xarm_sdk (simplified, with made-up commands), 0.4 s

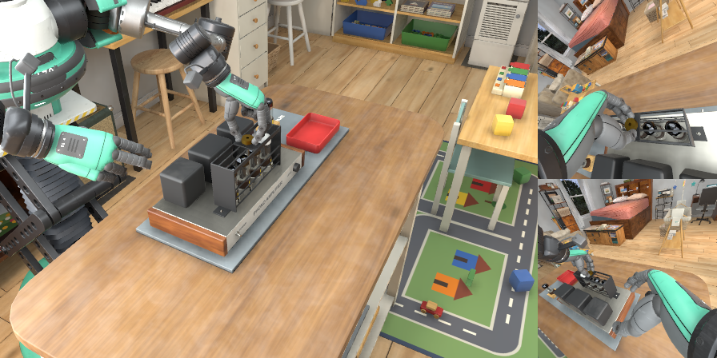R 489 -95 261, -21 68 -70, 96 30 0, 69, tips 15 5 124, 24 89 126, 6 89 125, -10 40 66, -22 39 59. L 551 169 188, 0 0 -100, -83 -56 0, 18, tips 15 -29 124, 24 -63 125, 6 -62 125, -10 -41 57, -21 -40 52. Base. Camera 1110 -512 738, -48 64 -60, 81 59 0
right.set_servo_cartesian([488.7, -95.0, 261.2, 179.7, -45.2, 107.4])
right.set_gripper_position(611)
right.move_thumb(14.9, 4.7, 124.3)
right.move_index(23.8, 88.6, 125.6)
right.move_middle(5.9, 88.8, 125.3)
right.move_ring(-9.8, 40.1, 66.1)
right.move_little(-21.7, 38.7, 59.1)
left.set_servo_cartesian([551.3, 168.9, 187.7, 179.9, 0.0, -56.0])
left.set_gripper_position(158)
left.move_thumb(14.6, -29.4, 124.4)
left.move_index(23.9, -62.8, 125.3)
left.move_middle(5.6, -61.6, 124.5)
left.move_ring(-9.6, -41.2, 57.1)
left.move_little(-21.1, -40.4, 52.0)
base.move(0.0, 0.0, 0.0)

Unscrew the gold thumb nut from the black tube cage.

right.set_servo_cartesian([489.2, -94.2, 261.1, 179.8, -45.2, 107.4])
right.move_thumb(15.0, 4.5, 124.3)
right.move_index(23.8, 88.8, 125.6)
right.move_middle(6.0, 88.6, 125.3)
right.move_ring(-10.1, 40.2, 66.8)
right.move_little(-21.5, 38.6, 59.1)
left.set_servo_cartesian([551.7, 169.0, 187.0, 179.5, 0.7, -17.1])
left.set_gripper_position(25)
left.move_thumb(17.1, -49.1, 118.2)
left.move_index(22.0, -53.1, 122.5)
left.move_middle(5.6, -55.6, 122.1)
left.move_ring(-10.5, -41.9, 56.4)
left.move_little(-21.4, -41.9, 50.6)
